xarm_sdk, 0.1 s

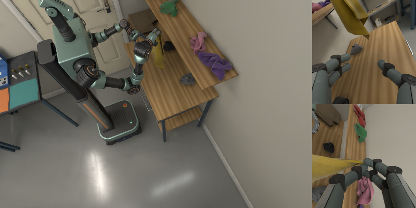R 554 -76 1336, 66 68 -33, 44 1 90, 0, tips 0 -1 145, 12 7 146, -12 -1 144. L 501 142 1043, 37 -83 -41, -83 -11 -54, 54, tips 0 37 146, 12 -35 147, -12 -35 147. Base. Camera 263 -921 2148, 11 43 -90, 93 -36 -6
right.set_servo_cartesian([553.5, -75.7, 1336.2, 109.9, -16.7, 129.9])
right.set_gripper_position(0)
right.move_thumb(0.0, -1.0, 144.5)
right.move_index(11.5, 7.1, 146.1)
right.move_middle(-11.5, -0.6, 144.5)
left.set_servo_cartesian([501.0, 141.8, 1042.6, -127.1, -47.3, -126.9])
left.set_gripper_position(367)
left.move_thumb(0.0, 36.5, 145.5)
left.move_index(11.5, -34.9, 146.5)
left.move_middle(-11.5, -35.1, 146.8)
base.move(0.0, 0.0, 0.0)

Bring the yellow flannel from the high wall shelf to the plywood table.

right.set_servo_cartesian([550.7, -64.7, 1336.3, 109.9, -20.0, 130.9])
right.move_thumb(0.0, 19.2, 131.5)
right.move_index(11.5, -9.0, 138.1)
right.move_middle(-11.5, -12.0, 138.3)
left.set_servo_cartesian([506.2, 127.9, 1056.6, -123.0, -55.5, -129.0])
left.set_gripper_position(368)
left.move_thumb(0.0, 36.8, 145.5)
left.move_index(11.5, -34.8, 146.6)
left.move_middle(-11.5, -35.5, 146.9)
base.move(0.1, 0.1, 0.0)
